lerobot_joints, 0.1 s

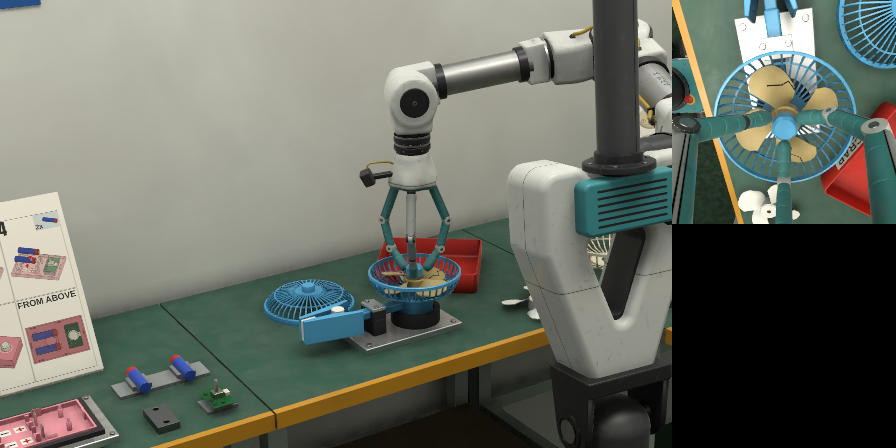R joints 112 20 -103 95 -76 82 -76, 494 36 909, 0 0 -100, 85 -53 0, 31, tips 0 -21 198, 18 11 199, -19 11 199. Torso joints 266. Camera -1064 831 1624, 87 -36 -34, -40 -91 -4
{"j1.pos": 112.1, "j2.pos": 20.5, "j3.pos": -103.2, "j4.pos": 95.0, "j5.pos": -76.0, "j6.pos": 81.6, "j7.pos": -76.4, "grip.pos": 17, "thumb_x.pos": 0.0, "thumb_y.pos": -21.3, "thumb_z.pos": 198.5, "index_x.pos": 18.4, "index_y.pos": 11.1, "index_z.pos": 198.9, "middle_x.pos": -19.2, "middle_y.pos": 11.2, "middle_z.pos": 199.3, "t1.pos": 266.4}

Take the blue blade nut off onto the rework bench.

{"j1.pos": 114.4, "j2.pos": 20.0, "j3.pos": -106.5, "j4.pos": 94.9, "j5.pos": -73.7, "j6.pos": 79.0, "j7.pos": -38.3, "grip.pos": 19, "thumb_x.pos": 0.0, "thumb_y.pos": -23.1, "thumb_z.pos": 199.5, "index_x.pos": 19.9, "index_y.pos": 11.9, "index_z.pos": 198.9, "middle_x.pos": -19.3, "middle_y.pos": 11.5, "middle_z.pos": 199.2, "t1.pos": 267.4}
